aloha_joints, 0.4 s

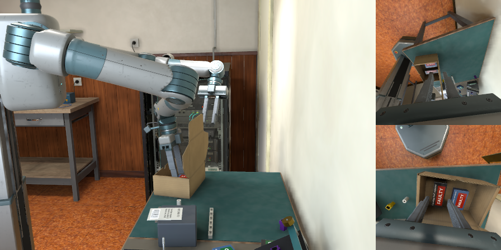R joints 75 13 -111 101 -119 76 -52, 527 -14 925, 15 -9 -98, 52 86 0, 58. L joints 76 25 -79 52 111 -90 -97, 703 150 1088, -30 -49 -82, 85 -52 0, 30. Torso joints 913. Base. Camera 280 -1302 1418, 21 95 -22, 97 -23 -3
[1.318, 0.443, -1.371, 0.912, 1.944, -1.568, -1.687, 0.24, 1.311, 0.225, -1.937, 1.767, -2.074, 1.327, -0.900, 0.46, 0.913, 0.000, 0.000, 0.000]

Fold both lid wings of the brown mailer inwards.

[1.279, 0.422, -1.368, 0.860, 1.918, -1.547, -1.735, 0.24, 1.435, 0.285, -1.913, 1.925, -1.992, 1.349, -1.079, 0.24, 0.913, 0.000, 0.000, 0.000]
